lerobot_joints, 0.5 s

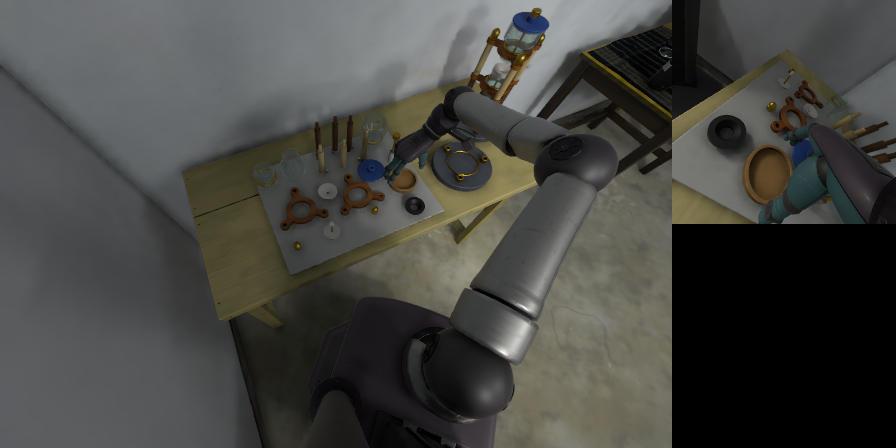R joints 12 73 47 59 -13 79 -116, 572 167 55, 0 0 -100, -71 70 0, 96, tips 15 -12 123, 23 106 124, 6 106 125, -10 40 66, -22 39 60. Torso joints 605. Camera 2 176 750, 42 16 -89, 36 -93 0
{"j1.pos": 12.0, "j2.pos": 72.6, "j3.pos": 46.9, "j4.pos": 58.9, "j5.pos": -13.1, "j6.pos": 79.0, "j7.pos": -115.5, "grip.pos": 100, "thumb_x.pos": 14.9, "thumb_y.pos": -11.5, "thumb_z.pos": 123.1, "index_x.pos": 23.2, "index_y.pos": 105.6, "index_z.pos": 124.3, "middle_x.pos": 5.9, "middle_y.pos": 105.5, "middle_z.pos": 125.3, "ring_x.pos": -9.8, "ring_y.pos": 40.3, "ring_z.pos": 65.9, "little_x.pos": -21.7, "little_y.pos": 39.4, "little_z.pos": 60.2, "t1.pos": 604.6}

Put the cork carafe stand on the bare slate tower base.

{"j1.pos": 11.5, "j2.pos": 74.7, "j3.pos": 46.2, "j4.pos": 58.3, "j5.pos": -13.7, "j6.pos": 77.6, "j7.pos": -116.4, "grip.pos": 97, "thumb_x.pos": 14.9, "thumb_y.pos": -2.5, "thumb_z.pos": 124.1, "index_x.pos": 24.2, "index_y.pos": 98.6, "index_z.pos": 125.3, "middle_x.pos": 5.9, "middle_y.pos": 100.5, "middle_z.pos": 125.3, "ring_x.pos": -9.7, "ring_y.pos": 40.5, "ring_z.pos": 65.8, "little_x.pos": -21.0, "little_y.pos": 38.8, "little_z.pos": 60.9, "t1.pos": 604.5}
